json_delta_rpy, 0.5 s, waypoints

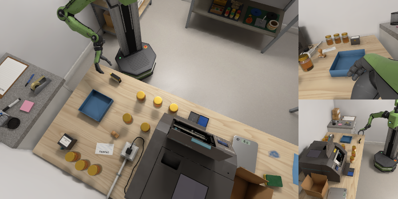R 453 -385 143, 63 29 -72, 43 -90 1, 74, tips 15 2 125, 21 92 125, 4 91 126, -13 92 122. Base. Camera 1192 -365 1172, -32 14 -94, 46 89 -2

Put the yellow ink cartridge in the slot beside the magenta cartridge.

{"arm": {"position": {"x": 5.5, "y": 14.3, "z": -42.7}, "rotation": {"roll": 0.4, "pitch": 0.3, "yaw": 3.0}, "grip": 0.78, "thumb": {"thumb_x": 0.0, "thumb_y": 0.1, "thumb_z": 0.0}, "index": {"index_x": 0.5, "index_y": 0.0, "index_z": 0.1}, "middle": {"middle_x": 0.0, "middle_y": 0.2, "middle_z": 0.0}, "ring": {"ring_x": 0.0, "ring_y": 0.2, "ring_z": 0.0}}, "base": {"forward": 0.0, "left": 0.0, "turn_left": -0.1}}
